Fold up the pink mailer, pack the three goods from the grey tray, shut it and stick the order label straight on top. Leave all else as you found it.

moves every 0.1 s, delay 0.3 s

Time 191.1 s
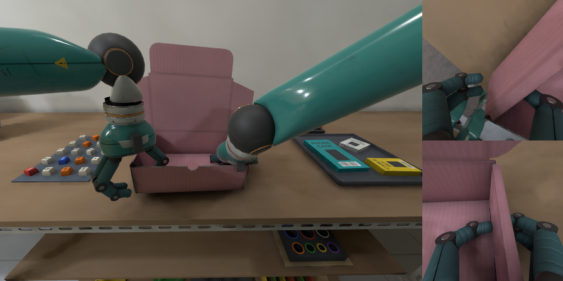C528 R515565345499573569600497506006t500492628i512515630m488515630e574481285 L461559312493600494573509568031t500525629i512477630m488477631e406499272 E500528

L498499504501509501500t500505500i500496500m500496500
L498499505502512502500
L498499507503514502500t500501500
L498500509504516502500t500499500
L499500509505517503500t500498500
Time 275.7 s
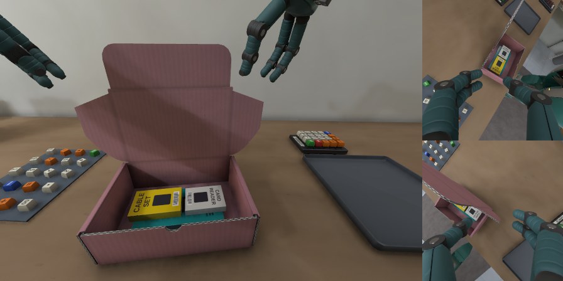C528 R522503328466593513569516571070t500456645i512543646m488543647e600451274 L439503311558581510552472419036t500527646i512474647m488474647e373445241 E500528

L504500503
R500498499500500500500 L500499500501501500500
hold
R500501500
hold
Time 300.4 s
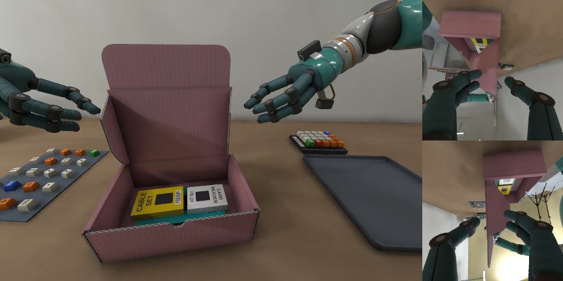C528 R523520325416553489512498401042t500470645i512527646m488531647e611480268 L443520315584553510487502599041t500530645i512473646m488470647e372458246 E500528

hold
hold
R498478505506500499500t500501500i500499500m500498499 L502504503505505500500t500503500i500496500m500496500
R496457510512499498500t500505499i500496499m500495499e503473502 L503506506511511499500t500504500i500495500m500495500
R490452510513499498500t500501500i500499500m500498500e499470503 L503507507513513499500t500505500i500494500m500495500e507509514
R483462506511499498500t500506499i500495499m500495499 L503508508513513499500t500504500m500496500
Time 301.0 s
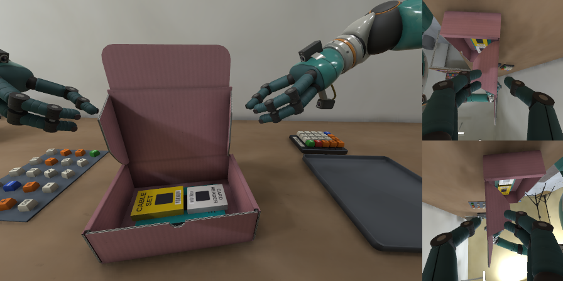C528 R523520325416553489512498401040t500471645i512528646m488528647e610480268 L443520315584553510488502599039t500529645i512473646m488472647e372458246 E500528

R473474502507499499500t500501500i500500501m500499500 L503506508514513499500t500504500i500496500m500496500
R465491498t500505499i500496499m500496499 L503508507514513499500t500504500i500496500m500496500
R464499495t500500501i500500501m500500501 L503508508514512499500t500504500i500496500m500496500
R468499495501500500500t500504500i500496500m500497500 L503507508513512499500t500504500i500496500m500496500
R471499496t500498501i500501501m500501501 L504507507513513500500t500504500i500496500m500496500
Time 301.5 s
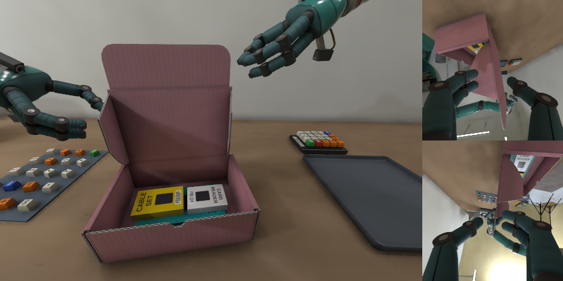C528 R517500329417556498514516402032t500475644i512524646m488524646e609468271 L445523318586550503508481598050t500534645i512467646m488467646e376464253 E500528

R473500496t500504499i500497499m500497499 L504507507514513500500t500504500i500496500m500496500
R473500496t500501501i500498501m500498501 L503507507514513499500t500504500i500496500m500496500
R475500497t500501500i500498500m500499500 L503507507513513499500t500504500i500496500m500496500
R481500497t500505499i500495499m500495499 L504506507513512499500t500504500i500496500m500496500
R490500499t500504500i500495500m500495500 L504507507513512499500i500496500m500496500
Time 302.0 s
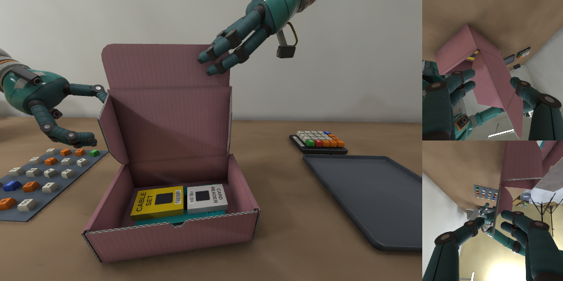C528 R498499326418557498515517403028t500477645i512522646m488522646e600467276 L447527322586550494532455583062t500540645i512461646m488461646e381471259 E500528

R496500499t500503501 L504507507514513500500t500505500i500495500m500495500
Rt500502501i500497501m500497501 L504507507514513500500t500503500
Rt500503500i500496500m500496500 L504506507513513499500t500505500i500495500m500495500
Rt500505500i500495500m500495500 L505506506513513499500
Ri500495500m500495500 L505506505513512499500t500505500i500495500m500496500
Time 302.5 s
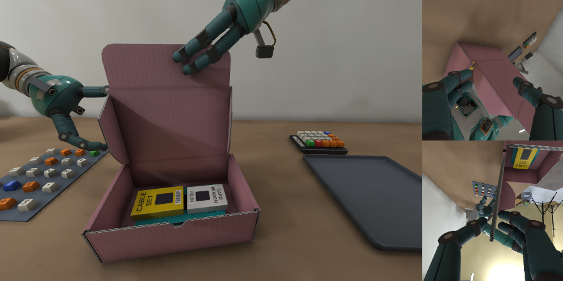C528 R489499325418557498514517403017t500482645i512517646m488516646e595467279 L448531326584552485550437559073t500546645i512455646m488455647e388476266 E500528

Rt500504500i500495500m500495500 L505505505514512499500t500503500i500497500
Rt500504500i500495500m500495500 L506505505514513500500t500504500i500496500m500496500
Rt500504500i500494500m500495500 L509505505513513500500i500497500
Rt500504500i500499500m500495500 L521510506510509500500
Rt500503499i500496498m500498499 L534514507506506500500e524506513
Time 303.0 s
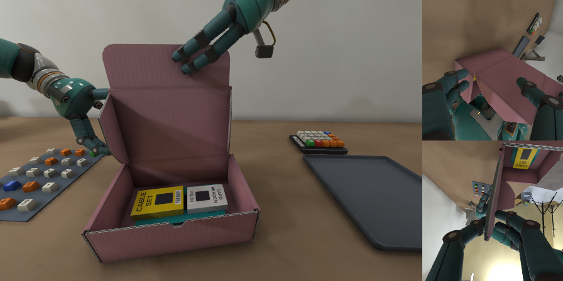C528 R489499325418557498514517403006t500487645i512512647m488510647e595467279 L451534329581555479559425528085t500552645i512449647m488450647e395480271 E500528

Rt500508496i500492496m500495497 L544515505504504500500m500499500e526506513
Rt500513493i500487494m500491495 L550513501503503500500
Rt500513493 L549512498502502500500
Rt500513494i500487495m500491496 L544511496502502501500
L531508492
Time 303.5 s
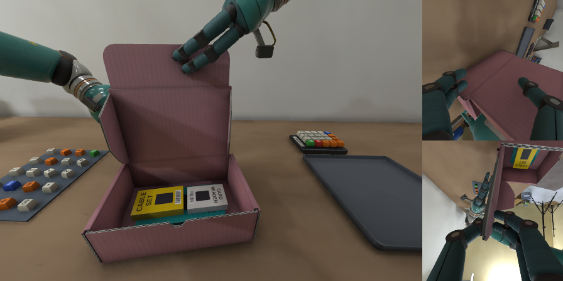C528 R489499325418557498514517403000t500490645i512509647m488506646e595467279 L464540332577559476562422506090t500554645i512447647m488447647e406483277 E500528

L517505490501500500500
L506503493
hold
hold
L500500499
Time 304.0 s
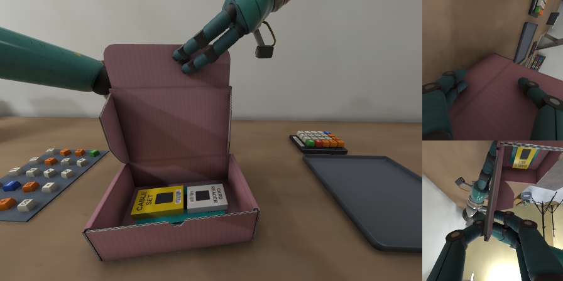C528 R489499325418557498514517403000t500491645i512508647m488505646e595467279 L484545329575561475563422501091t500554645i512447647m488447647e413486279 E500528

hold
R500500501
L500500500
Lt500501500
hold
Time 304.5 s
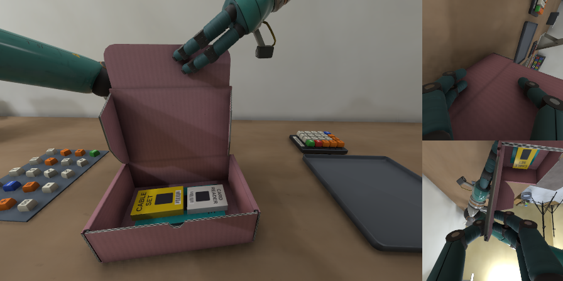C528 R489499325418557498514517402000t500491645i512509647m488505646e595467279 L484545329576561475563422501091t500554645i512447647m488446647e412486279 E500528

Lt500501501
hold
R500500498504500501500
R501501494512500502500
R501502491517500503500
R501502490518500503500t500513493i500486494m500493497
R501503490518499503500 Lt500500499
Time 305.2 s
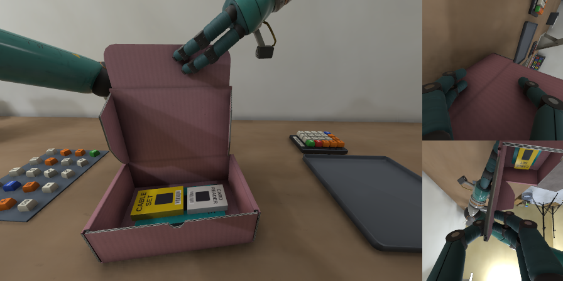C528 R489499325417556500514521403000t500491645i512509647m488505646e596467278 L484545329576560475563422502091t500555646i512447647m488446647e412486279 E500528

R501504490519499503500
R501506491519500503500e512493492
R501507491518500503500t500515493m500496499
R501508493517500502500
R500508494514499501500e504493497
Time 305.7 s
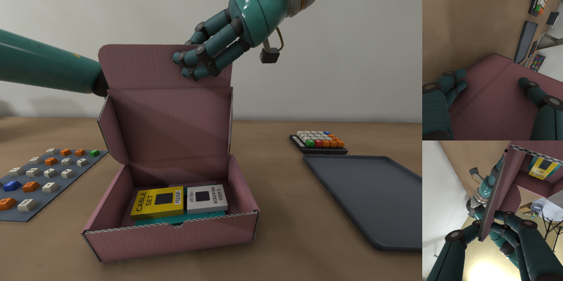C528 R490500320414548519512553416000t500490645i512509647m488503645e605466273 L484545329576561475563422501092t500555645i512447647m488446647e412486279 E500528

R500509494512499501500i500487494m500499499e504507497
R499510493512499501500e507526496 Li500499500
R499513492515499502500e510548492 L500500500500500500500
R500515492517500502500e510562488 L500500500501501500500
R500516493518501502500e507564485 L500500499502501500500
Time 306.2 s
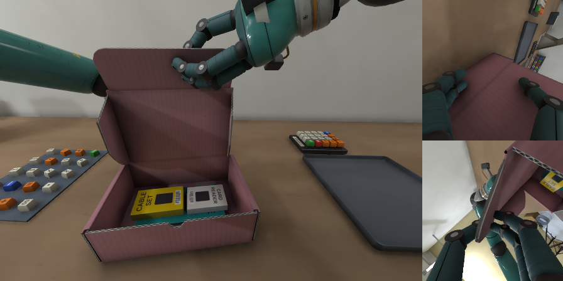C528 R491502317413538530509575434000t500489645i512508646m488502645e609463271 L484546329576561475563422501092t500555645i512447647m488446647e412486279 E500528

R500516494518501502500 L500499499t500501500i500499500m500499500
R500517494519501503500i500490496m500495498 L500499499502500500500
R500518494519501503500e497557475 L500499499502500500500
R500519494518501502500e495554473 L500499499503500499500
R500518495515501502500t500509496i500495498m500496498e494545475 L500500499503500499500i500499500m500499500
